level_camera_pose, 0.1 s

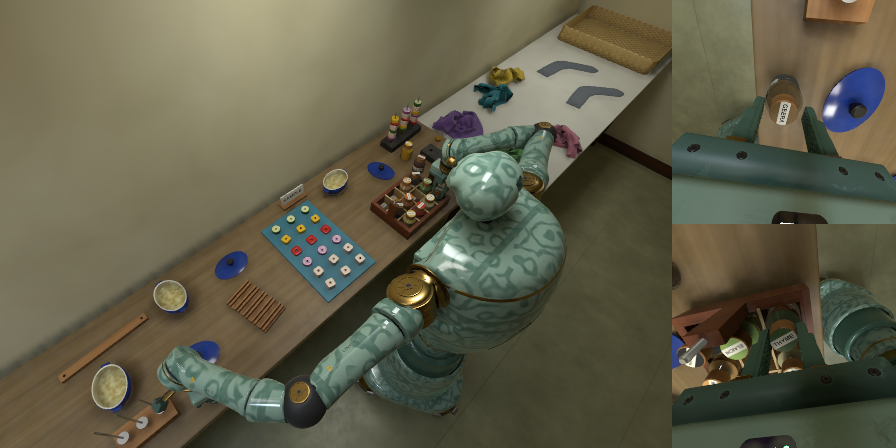R 419 1012 882, 0 100 1, 69 1 -72, 32. L -317 1018 181, 1 100 -2, -55 2 84, 48. Base. Camera 1958, 2 82 58, 100 -2 0
R605753470500600501569501428032 L421754295501600498445502584048 B500500500

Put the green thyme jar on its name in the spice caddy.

R605753470500600501569501428048 L421755295501600498445502584008
